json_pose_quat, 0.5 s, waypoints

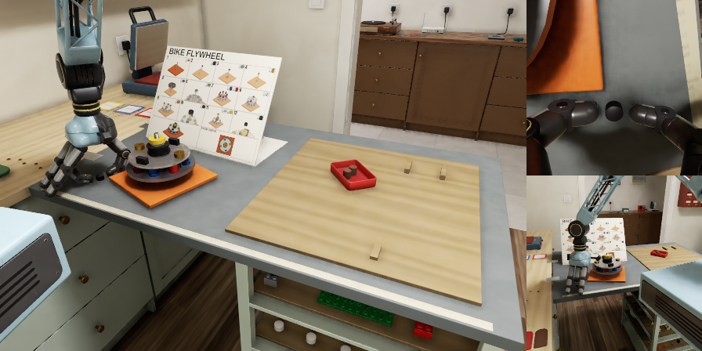R 643 246 4, -4 3 -100, -84 55 5, 32, tips 0 -29 157, 30 125 157, 0 26 160, -30 123 159. Camera -69 -413 474, 84 25 -48, 28 -96 -2
{"arm": {"position": [0.643, 0.246, 0.004], "rotation": [0.013, 0.476, -0.879, -0.024], "gripper": 0.032, "thumb": [0.000, -0.029, 0.157], "index": [0.030, 0.125, 0.157], "middle": [0.000, 0.026, 0.160], "ring": [-0.030, 0.123, 0.159]}}

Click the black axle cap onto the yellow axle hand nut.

{"arm": {"rotation": [0.014, 0.477, -0.879, -0.025], "gripper": 0.019, "thumb": [0.000, -0.020, 0.158], "index": [0.030, 0.126, 0.156], "middle": [0.000, 0.018, 0.160], "ring": [-0.030, 0.125, 0.157]}}
